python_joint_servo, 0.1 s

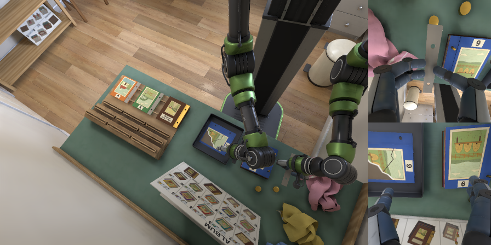R joints -30 16 68 -30 -110 -63, 459 -47 80, -13 3 -99, 5 100 2, 126, tips 0 -82 141, 12 82 142, -12 82 142. L joints 4 -1 92 39 -96 83, 448 176 95, 0 0 -100, -9 -100 0, 12, tips 0 15 129, 12 -15 131, -12 -15 131. Torso joints 788. Base. Camera 677 -95 1011, -29 -23 -93, -36 92 -12
right.servo_j([-0.528, 0.272, 1.186, -0.522, -1.911, -1.101])
right.gripper.move(0.126)
right.move_thumb(0.000, -0.082, 0.141)
right.move_index(0.012, 0.082, 0.142)
right.move_middle(-0.012, 0.082, 0.142)
left.servo_j([0.066, -0.019, 1.597, 0.688, -1.675, 1.456])
left.gripper.move(0.012)
left.move_thumb(0.000, 0.015, 0.129)
left.move_index(0.012, -0.015, 0.131)
left.move_middle(-0.012, -0.015, 0.131)
torso.move(0.788)
base.move(0.000, 0.000, 0.000)

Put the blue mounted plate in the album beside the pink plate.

right.servo_j([-0.380, 0.152, 1.367, -0.597, -1.875, -1.259])
right.move_thumb(0.000, -0.083, 0.141)
left.servo_j([-0.014, -0.055, 1.553, 0.695, -1.546, 1.476])
left.gripper.move(0.000)
left.move_thumb(0.000, 0.010, 0.127)
left.move_index(0.012, -0.011, 0.129)
left.move_middle(-0.012, -0.012, 0.130)
